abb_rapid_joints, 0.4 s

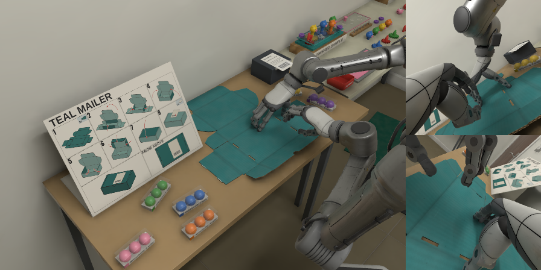R joints 44 36 -62 93 68 -46 -31, 617 -58 14, 13 2 -99, 13 99 3, 104, tips 8 -13 132, 23 110 135, 5 111 134, -11 113 131. L joints 14 12 -70 102 -54 -78 81, 496 -36 83, 58 1 -81, -81 0 -58, 39, tips 16 -34 130, 25 -89 136, 6 -89 135, -11 -91 131. Torso joints 804. Base. Camera -4 819 916, 55 -49 -68, -66 -75 0
T_ROB_R: MoveAbsJ [43.6,35.7,-61.6,92.7,67.7,-46.5,-31.0], vmax, fine, tool0;
T_ROB_R: g_MoveTo 103.7;
T_ROB_R: Set_thumb [8.3,-13.5,131.6];
T_ROB_R: Set_index [23.4,110.5,135.4];
T_ROB_R: Set_middle [5.0,110.8,133.9];
T_ROB_R: Set_ring [-11.3,113.3,131.0];
T_ROB_L: MoveAbsJ [14.3,12.0,-70.1,102.2,-54.0,-78.3,80.5], vmax, fine, tool0;
T_ROB_L: g_MoveTo 39.5;
T_ROB_L: Set_thumb [16.1,-33.7,130.5];
T_ROB_L: Set_index [24.7,-89.3,135.6];
T_ROB_L: Set_middle [6.3,-89.5,135.1];
T_ROB_L: Set_ring [-11.1,-90.6,131.4];
Set_torso [804.2];
Set_base [0.0,0.0,0.0];

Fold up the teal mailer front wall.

T_ROB_R: MoveAbsJ [43.2,34.7,-62.5,89.7,69.4,-46.0,-33.7], vmax, fine, tool0;
T_ROB_R: Set_thumb [8.3,-9.2,132.8];
T_ROB_R: Set_index [24.8,111.0,135.4];
T_ROB_R: Set_middle [6.9,111.4,135.2];
T_ROB_R: Set_ring [-11.3,113.2,131.0];
T_ROB_L: MoveAbsJ [11.6,14.1,-72.6,103.5,-57.5,-78.9,83.2], vmax, fine, tool0;
T_ROB_L: g_MoveTo 60.5;
T_ROB_L: Set_thumb [12.2,-13.4,133.6];
T_ROB_L: Set_index [24.6,-90.0,135.5];
T_ROB_L: Set_middle [6.3,-89.6,135.1];
T_ROB_L: Set_ring [-11.1,-90.4,131.4];
Set_torso [803.1];
Set_base [0.2,0.0,0.0];
